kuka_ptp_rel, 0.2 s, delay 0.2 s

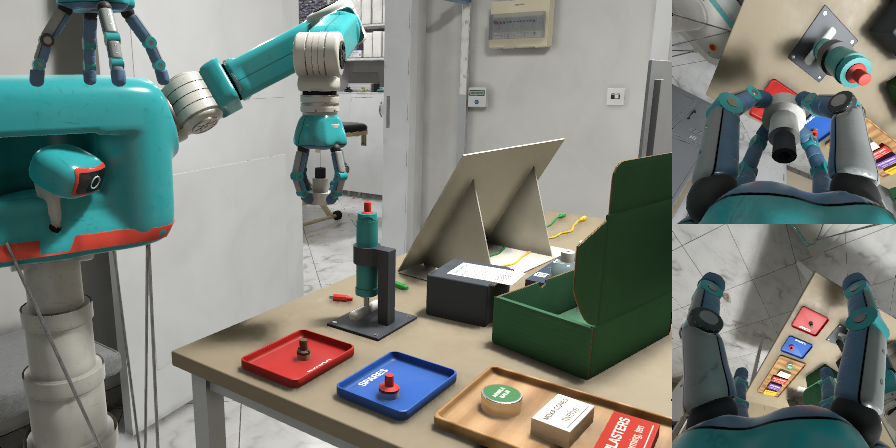R joints 134 25 -90 61 134 -98 -26, 418 27 410, 0 0 -100, 0 100 0, 126, tips 0 -73 123, 72 0 123, 0 72 123, -72 0 123. L joints 124 87 -117 117 -67 76 144, 390 349 226, 0 0 -100, -17 99 0, 34, tips 0 24 123, 24 0 123, 0 -24 123, -24 0 123. Torso joints 413. Camera 1216 -155 410, -82 53 -23, 54 84 0

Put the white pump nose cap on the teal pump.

R: PTP_REL {A1 -0.04, A2 0.10, A3 -0.01, A4 0.24, A5 -0.01, A6 0.13, A7 0.08}
L: PTP_REL {A1 0.41, A2 1.21, A3 -3.17, A4 -3.80, A5 -0.78, A6 0.09, A7 3.06}
L: GRIP(19.6)
